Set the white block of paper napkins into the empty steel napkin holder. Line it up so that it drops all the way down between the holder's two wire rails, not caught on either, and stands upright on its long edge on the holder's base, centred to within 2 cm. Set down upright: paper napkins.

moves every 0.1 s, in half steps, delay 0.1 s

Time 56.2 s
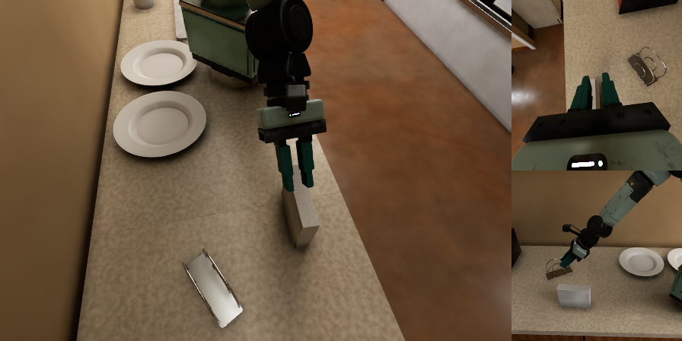C556 R519598305519574436404500473014e489499400

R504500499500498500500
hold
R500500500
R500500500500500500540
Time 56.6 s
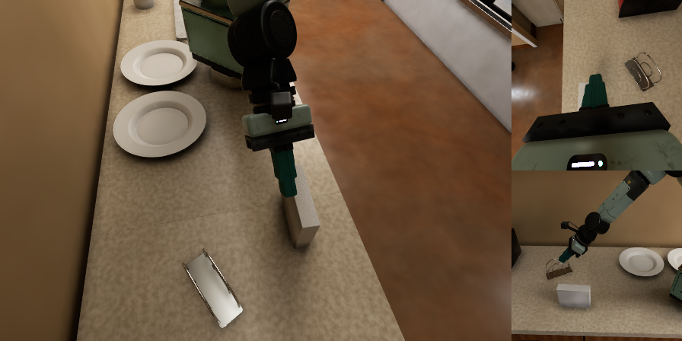C556 R516598303520574436405500470000e486500399

R502504509500502500540
R508510520500504500540
R515520541500506500540
R522528556500508500540
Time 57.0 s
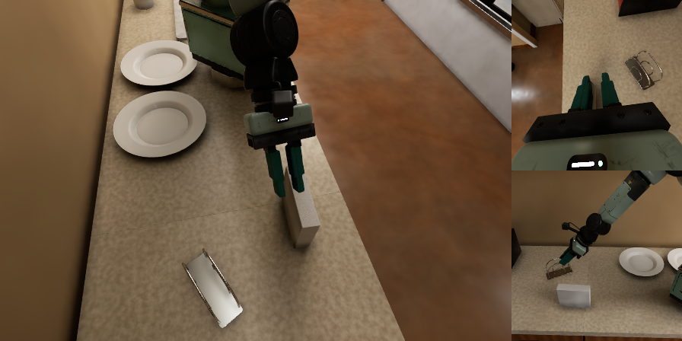C556 R517599305519574436404500471028e486500399

R525538568500510500540
R527544570500512500537
R526550564500512500500
R526556555500512500500
